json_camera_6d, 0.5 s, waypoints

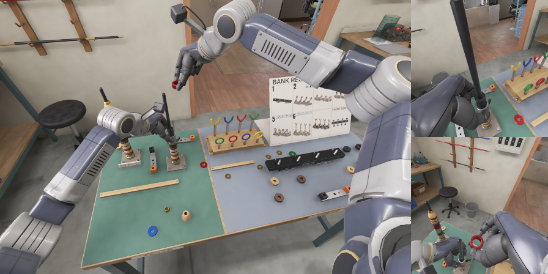R -80 -161 549, -45 72 53, -29 -68 67, 15, tips 15 26 124, 15 67 125, 7 44 68, -10 41 60, -21 41 54. L -128 -6 689, 47 58 67, 12 71 -70, 14, tips 16 -26 124, 15 -65 126, 6 -45 62, -10 -43 56, -22 -42 51. Base. Head -12 45. Camera 651, 0 -70 -71
{"right": {"position": [-0.080, -0.161, 0.549], "rotation": [-0.844, -0.152, -0.515, -0.288, -0.682, 0.673], "gripper": 0.015, "thumb": [0.015, 0.026, 0.124], "index": [0.015, 0.067, 0.125], "middle": [0.007, 0.044, 0.068], "ring": [-0.010, 0.041, 0.060], "little": [-0.021, 0.041, 0.054]}, "left": {"position": [-0.128, -0.006, 0.689], "rotation": [0.876, -0.407, -0.260, 0.123, 0.708, -0.696], "gripper": 0.014, "thumb": [0.016, -0.026, 0.124], "index": [0.015, -0.065, 0.126], "middle": [0.006, -0.045, 0.062], "ring": [-0.010, -0.043, 0.056], "little": [-0.022, -0.042, 0.051]}, "base": [0.000, 0.000, 0.000], "head": [-0.208, 0.787]}

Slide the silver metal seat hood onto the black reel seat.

{"right": {"position": [-0.123, -0.147, 0.546], "rotation": [-0.845, -0.151, -0.514, -0.288, -0.682, 0.673], "gripper": 0.000, "thumb": [0.015, 0.031, 0.123], "index": [0.016, 0.062, 0.123], "middle": [0.006, 0.044, 0.067], "ring": [-0.010, 0.041, 0.060], "little": [-0.021, 0.041, 0.054]}, "left": {"position": [-0.163, -0.003, 0.681], "rotation": [0.828, -0.492, -0.269, 0.211, 0.718, -0.663], "gripper": 0.027, "thumb": [0.016, -0.014, 0.125], "index": [0.015, -0.079, 0.126], "middle": [0.006, -0.044, 0.067], "ring": [-0.010, -0.041, 0.059], "little": [-0.022, -0.040, 0.055]}, "base": [0.000, 0.000, 0.000], "head": [-0.208, 0.787]}
